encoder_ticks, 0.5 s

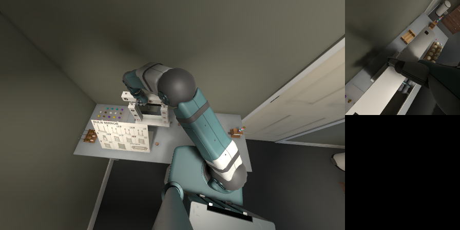R joints -57 44 83 53 141, 379 512 378, -6 60 -80, 8 -80 -60, 0, tips 82 62 84, 20 36 111, 5 40 110. Torso joints 875. Base. Head 12 62. Camera 3 188 1028, 46 10 -88, 22 -98 0
1398,2547,2996,2650,3656,0,82,62,84,20,36,111,5,40,110,875,0,0,2048,2190,2754

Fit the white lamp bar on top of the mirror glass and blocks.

1398,2557,2993,2646,3652,0,57,79,80,19,34,110,5,39,109,875,0,0,2048,2190,2754
